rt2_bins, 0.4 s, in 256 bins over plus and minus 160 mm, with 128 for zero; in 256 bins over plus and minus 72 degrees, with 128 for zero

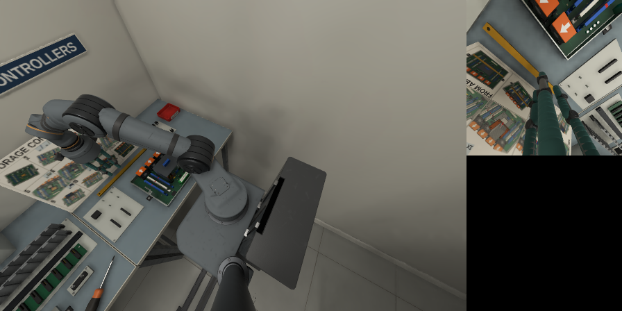R 645 111 74, -2 0 -100, -100 -1 2, 41. Base. Camera -27 111 752, 25 -44 -86, -87 -49 0

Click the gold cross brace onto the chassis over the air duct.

0 131 130 101 128 128 128 174 128 128 128
